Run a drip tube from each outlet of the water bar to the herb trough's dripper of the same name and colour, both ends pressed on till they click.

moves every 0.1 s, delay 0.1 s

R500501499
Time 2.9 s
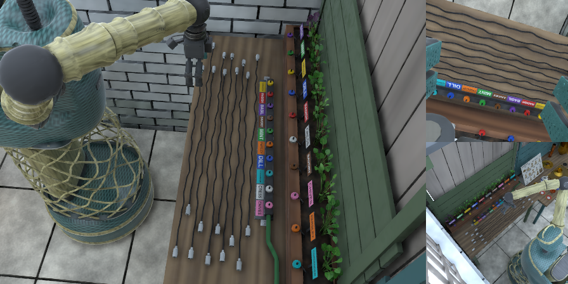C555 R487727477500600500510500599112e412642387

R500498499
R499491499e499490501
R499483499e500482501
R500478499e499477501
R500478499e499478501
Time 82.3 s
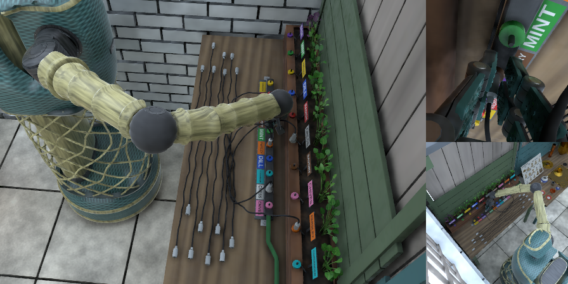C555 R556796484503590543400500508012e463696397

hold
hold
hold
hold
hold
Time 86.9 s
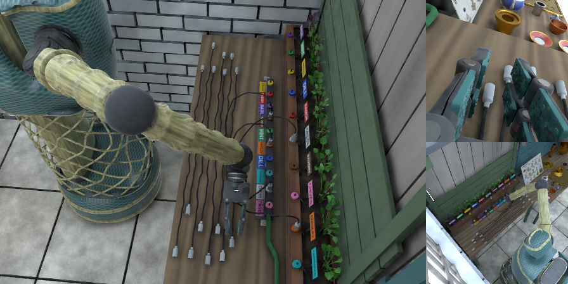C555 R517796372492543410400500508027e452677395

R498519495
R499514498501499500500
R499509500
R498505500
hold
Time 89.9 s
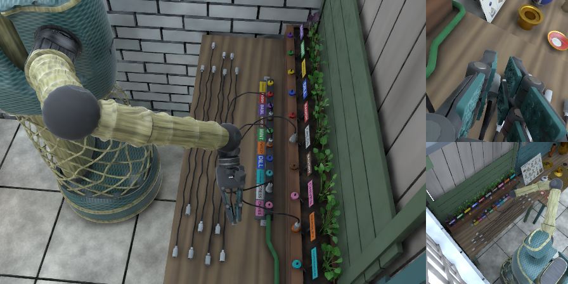C555 R517771378514569429402499481012e415661379

R503462513520481506500
R505466514519478507500
R508474516517476509500
R510483518515475510500
R512488519513474510500
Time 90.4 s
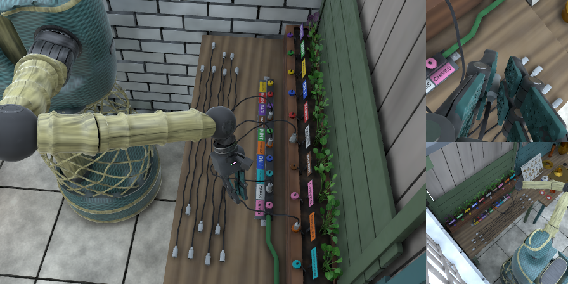C555 R519754385524589461415499447012e396665371

R513490519512473511500
R513492520511473512500
R515493521509474513500
R515493523508473514500
R515493524506473514500
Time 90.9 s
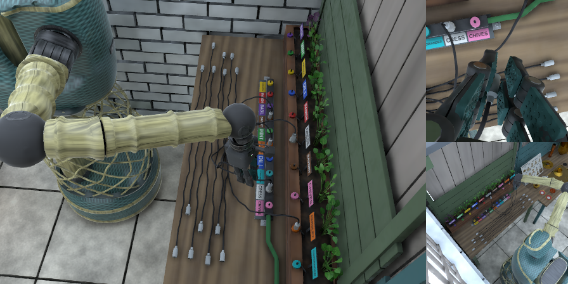C555 R527747396512599493457499410012e406667373

R517494524504472513500
R519496525503472513500
R522499525501472512500
R526501525500471510500
R527502526499470508500
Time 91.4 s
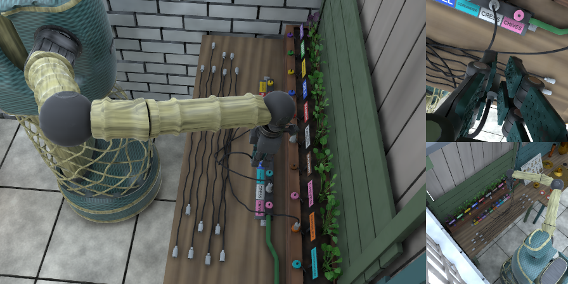C555 R537745408491600500504500400012e426665383

R527503526498470507500
R527504526497470507500
R527505525496470506500
R526506523495470506500
R524507520494470505500
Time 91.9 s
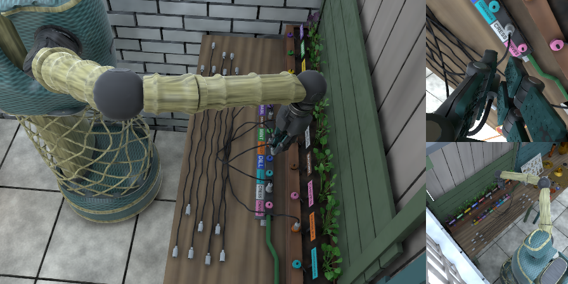C555 R554748423479596484563501422012e454666404

R522510515494470504500
R519514510494470504500
R515518505494471503500
R511520502495474501500
R506520501496477500500
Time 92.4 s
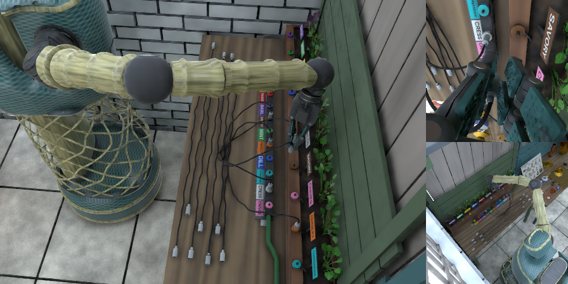C555 R565754429485592464593501463012e462668412

R502518501498482500500
R500513502499488500500
R498508502500494500500
R498503501500497500500
hold
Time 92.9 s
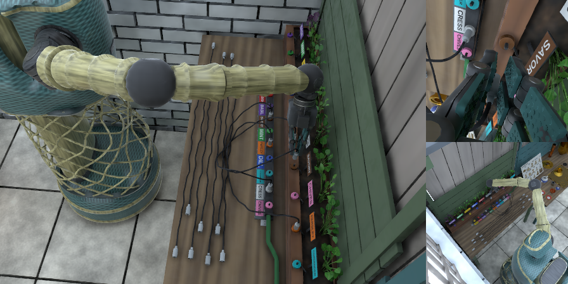C555 R567763429496591458600500492012e463670411

hold
hold
R500505502
R501510503499500500500
R503517505498500500500
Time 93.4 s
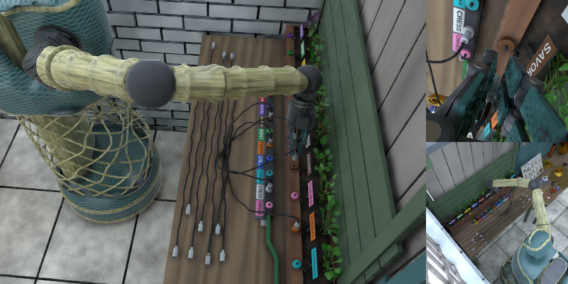C555 R567765429497590458600500492012e464671412

R504520506498500500500
R503519505498500500500
R502515503
R500512502
R499510501
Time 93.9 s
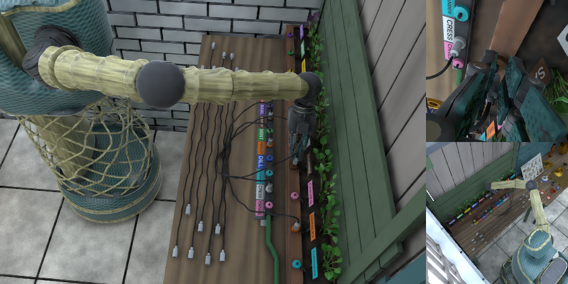C555 R569774431496589455600500492012e468675415

R499510501501500499500
R498511501
R498514500503500500500
R499518500
R499521499504500501500
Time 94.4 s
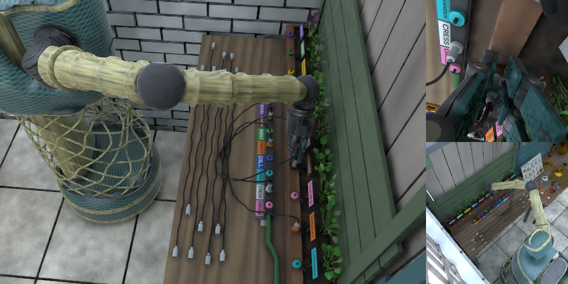C555 R569777431497590456600499492012e469676414

R498523499
R498519499
R498517499
R498511500503500501500
R498505501502500501500
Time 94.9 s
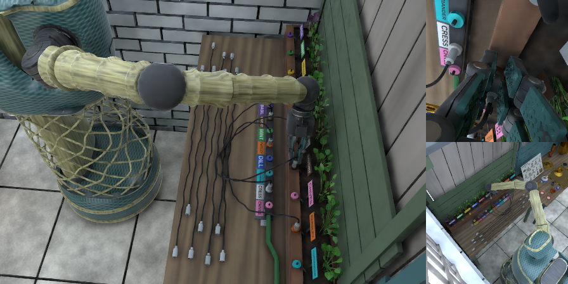C555 R569778431497590455600499492012e469677415

R498500501501500501500
R498497501500500501500
hold
hold
R499498502499500500500
R499499502499500500514
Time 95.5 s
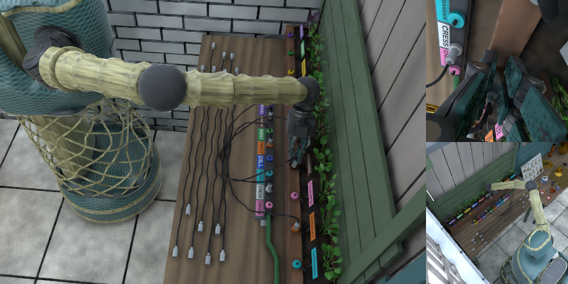C555 R569778431497590456600500492012e469677414

hold
R499500501
hold
R499500501
R499496503
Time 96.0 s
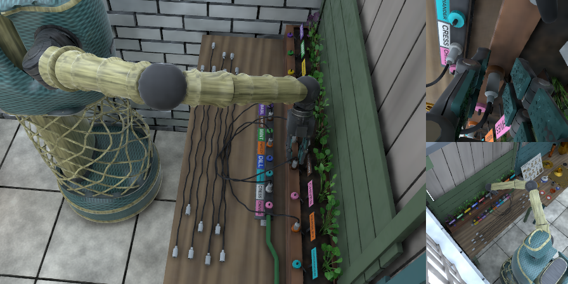C555 R569778431497589455600500492027e469677415

R499491506500500500510
R498483508500502500500
R498476508501504500520
R496469505503509500500
R492466499505516499500
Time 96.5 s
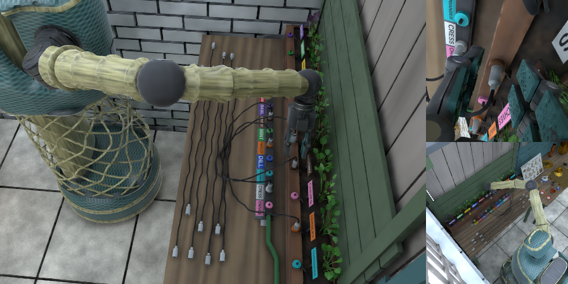C555 R568769434495590457599500488050e467672415

R488468490507523498500
R484473482508529497500
R480482477509532495500
R479488475509532494500
R476493475508532493500
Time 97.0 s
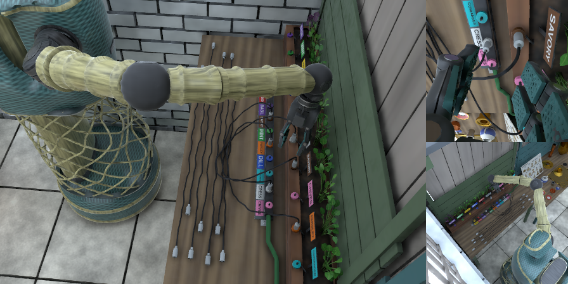C555 R561755425484596477581499441050e456670403

R475495474507532492500
R474496474506531491500
R474496474505531490500
R473497475504532489500
R472497476503532489500
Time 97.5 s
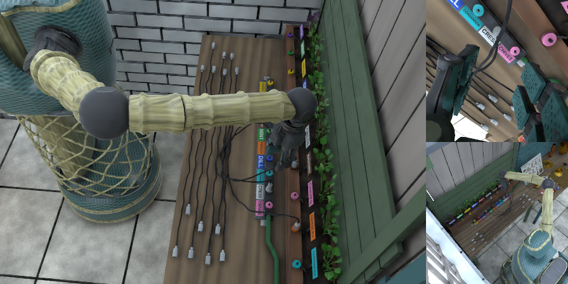C555 R549752412492600496538499408050e438670387

R471497476501532489500
R471497477500532489500
R472499477498531489500e456503480
R472502477497531488500
R474505477495531488500
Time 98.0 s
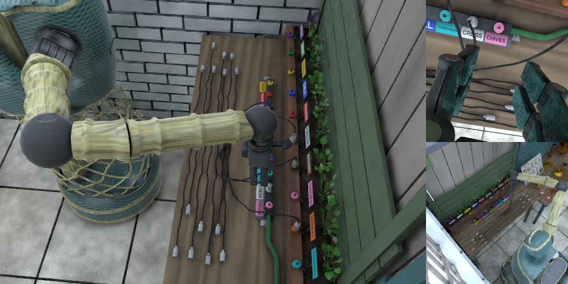C555 R534751398513599497478500402050e410672371

R475509477493531488500
R477512477490530488500
R478514477488530489500
R479515477487530490500e496498500
R480516477486530491500
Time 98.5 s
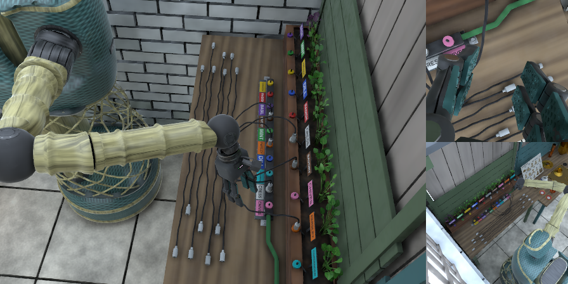C555 R520758383527591468424500435050e392675365

R481517477485530492500
R483517478483529494500
R486521480482527496500
R489526482481524497500
R492533484481519499500
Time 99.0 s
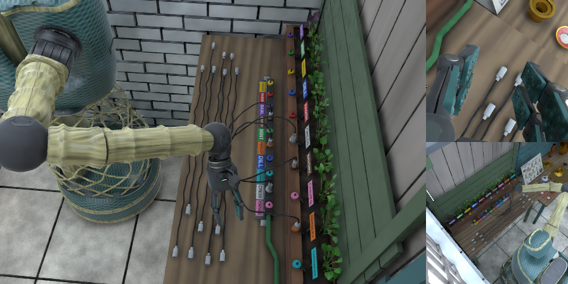C555 R511767371514575436402501479050e402670370

R495538487481514500500
R498539490482510500500
R499536492483508501500
R499527494487505501500
R500518498492503500500
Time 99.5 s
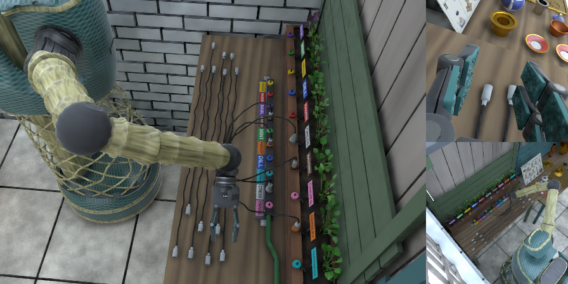C555 R509788363494547412400500507050e436675383

R499508500
R499502501499500500500
hold
R499500501
R499500500500500500477
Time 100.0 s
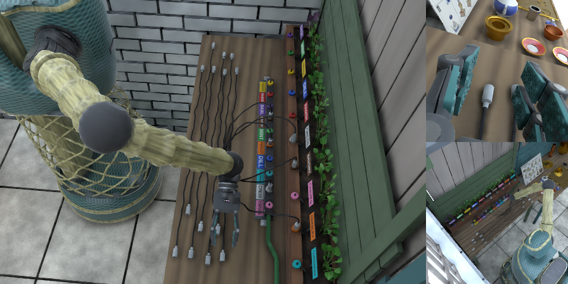C555 R510792363493542410400500508050e440677384

R499503499
R498508497501500500500
R498515494
R498521492501500500500
R498520494
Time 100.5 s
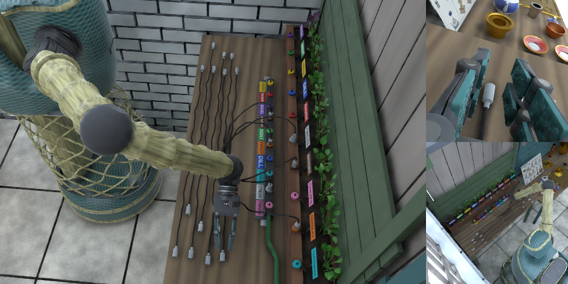C555 R509795361493543410400500508027e440679384

R498515497
R498509499
R499506500
hold
hold
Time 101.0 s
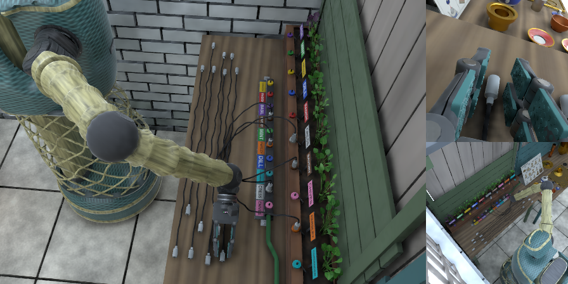C555 R509803359493544410400500508027e442684383

R499499501500500500473
hold
R499500501
hold
hold
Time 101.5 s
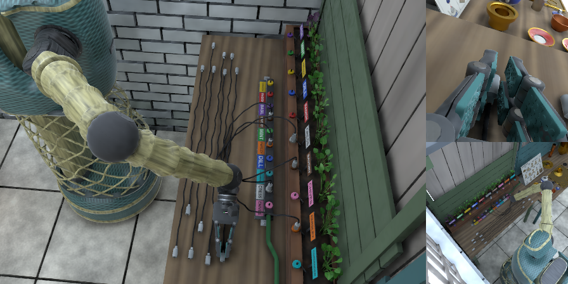C555 R509803359493544410400500508013e442684383

hold
R499496502
R499490503
R499481505500499500500
R500473508501498500500
R500465514505495500500
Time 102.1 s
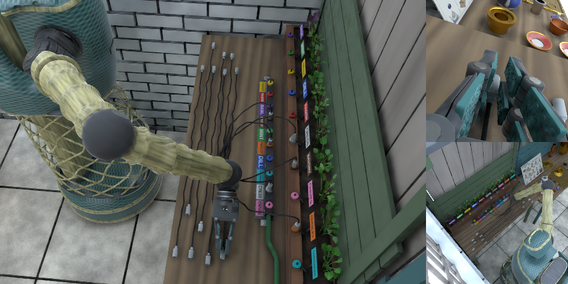C555 R509797360494544410400500507012e440681383

R500460520509492500500
R500460524513489500500
R500462525516487501500
R501463526518485502500
R502463527519484503500
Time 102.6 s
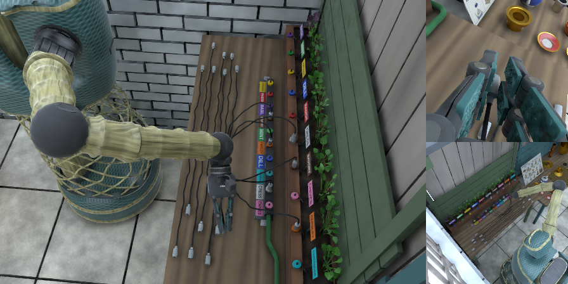C555 R510776372510563423401499487012e418669376

R503463529519483505500
R506465533519481507500
R509468536519478508500
R512475538518476509500
R514483539516474509500
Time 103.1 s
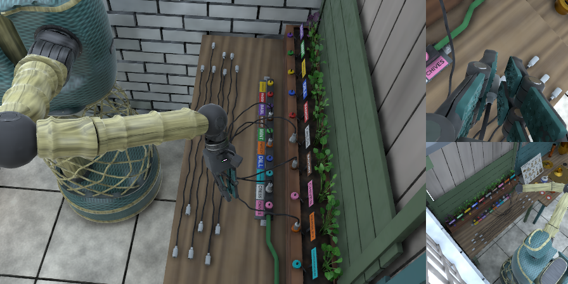C555 R513756391524589460415499447012e394668369

R517489540514473510500
R518491542513473511500
R519492543511473513500
R519493544509473513500
R520493545508473514500
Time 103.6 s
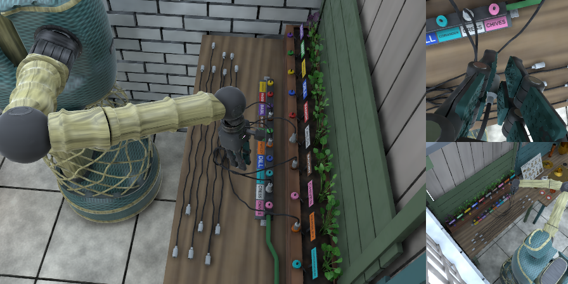C555 R522751411516598489448499414012e402666372

R520494546507473515500
R520496547505472514500
R519498548503472513500
R517500549501471512500
R516502549500470510500
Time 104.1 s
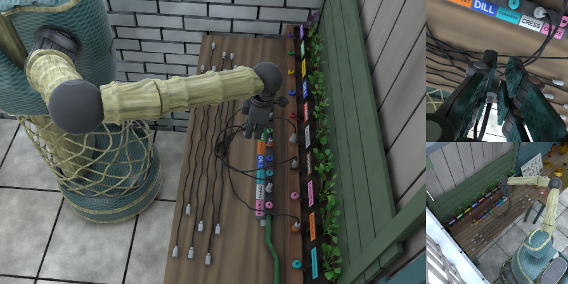C555 R534748439490600499505499400012e433661390

R515503549499470508500
R514504549498470507500
R514504550497470507500
R514506548496470507500
R513511543496471506500
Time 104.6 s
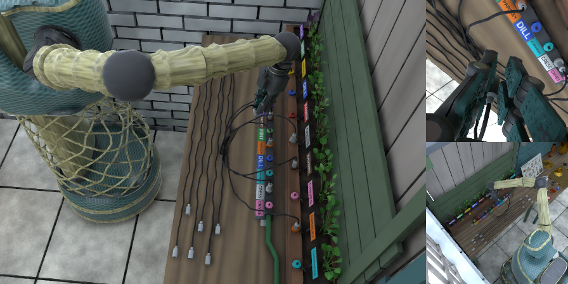C555 R542750466480597484560500420012e457660412

R513519536495471505500
R514529525494471505500
R516538517494472504500
R514544510495473503500
R510544505495474501500
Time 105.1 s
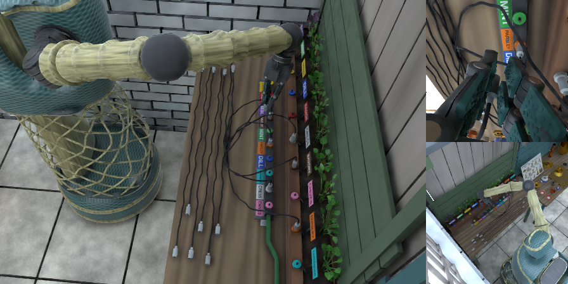C555 R551767479485592464593501462012e473668429

R506537503497478500500
R502528502498482500500
R500518501499488499500
R498511501500493499500
hold
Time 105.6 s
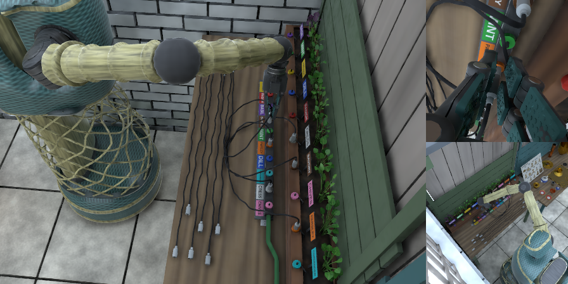C555 R552781480497591458600500491012e477673432

R498501501500499500500
R499500501
hold
hold
hold
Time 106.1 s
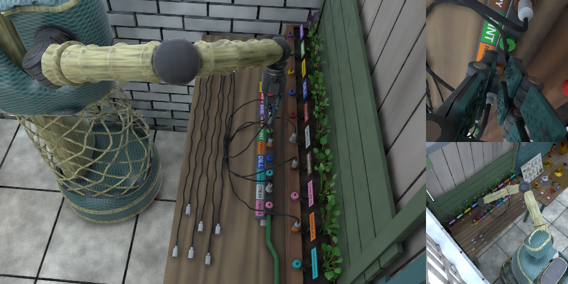C555 R552782480497591458600500492012e477673431

R500505502499500500500
R502510503498500500500
R504517505497500500500
R505520505496500500500
R503520505497500500500
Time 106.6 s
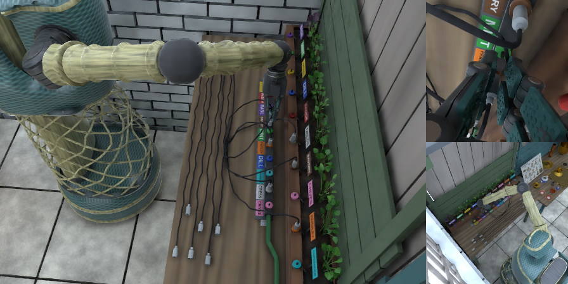C555 R554788481496589454600500492012e481676436

R502516504498500500500
R501512502
R499510501
R499509501
R499509501501500500500
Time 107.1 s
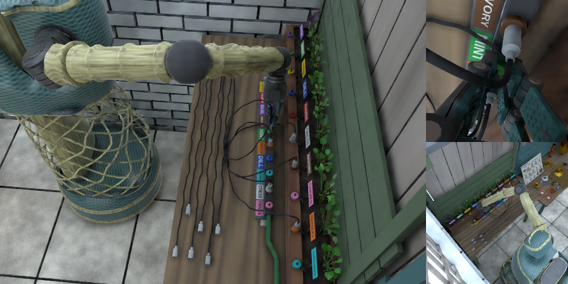C555 R555795482496588452600500492012e483680439

R498513500502500500500
R498517499503500500500
R498519499504500500500
R498521498505500500500
hold
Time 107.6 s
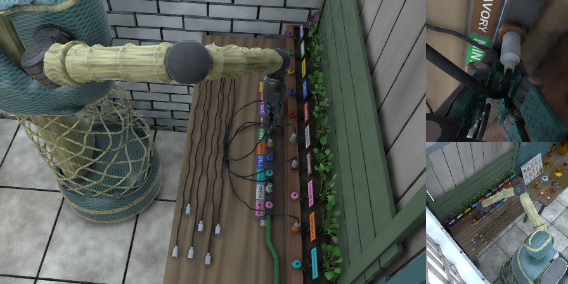C555 R555797482497588453600499492013e484681439

R498516499504500501500
R498511499502500501500
R498505500501500501500
R499501501501500501500
R499497501500500501500
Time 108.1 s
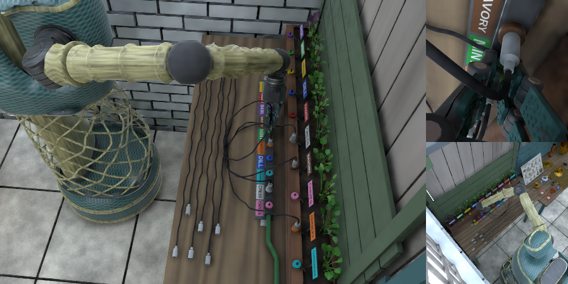C555 R555797482497588452600500492012e484681439

hold
hold
R499498501
R499499501499500500514
R499500501
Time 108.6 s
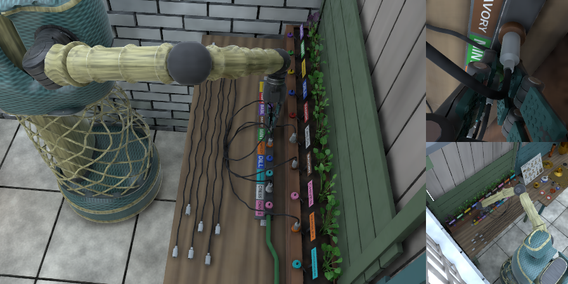C555 R555797482496588453600500492012e484681439

hold
hold
R499500501
R499495503
R499489507
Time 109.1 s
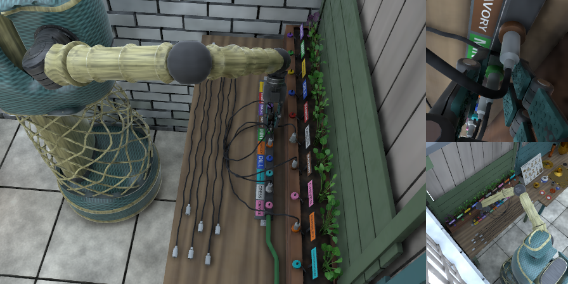C555 R555796482496588452600500492027e484681439

R500479511
R501468515500500500509
R501458518
R501451520500501500515
R501444520
